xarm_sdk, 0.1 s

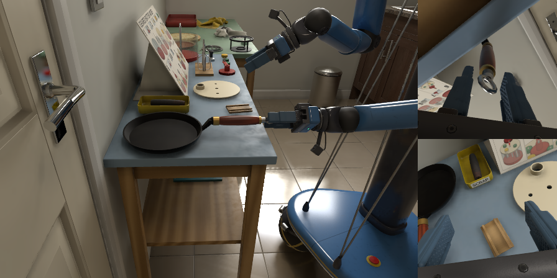R 451 -240 152, 73 -36 -58, -51 -85 -11, 94. L 472 -65 43, 95 -32 1, 22 66 72, 38. Base. Camera 911 543 418, -33 -79 -52, -93 37 1
right.set_servo_cartesian([451.5, -239.6, 152.2, -169.4, -54.1, -39.5])
right.set_gripper_position(850)
left.set_servo_cartesian([472.1, -64.6, 42.7, 89.6, 44.1, 70.9])
left.set_gripper_position(340)
base.move(0.0, 0.0, 0.0)

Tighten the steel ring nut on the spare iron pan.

left.set_servo_cartesian([472.2, -64.7, 43.5, 89.5, 71.3, 70.9])
left.set_gripper_position(0)
base.move(0.0, -0.1, 0.0)
